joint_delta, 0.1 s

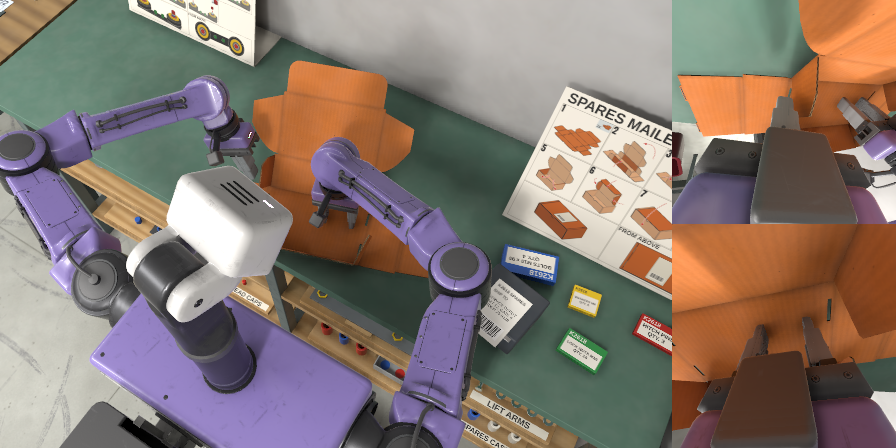R joints 87 -5 79 66 -60 -94 84, 482 114 15, 0 0 -100, 29 -96 0, 50. L joints 105 78 66 108 -48 -85 68, 460 321 68, 1 -32 -95, 30 -90 30, 0. Torso joints 673. Base. Camera -56 -247 1131, 41 28 -87, 52 -85 -3

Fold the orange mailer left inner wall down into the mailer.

R490496496491492508493500 L516583490556453456510515 B500500500
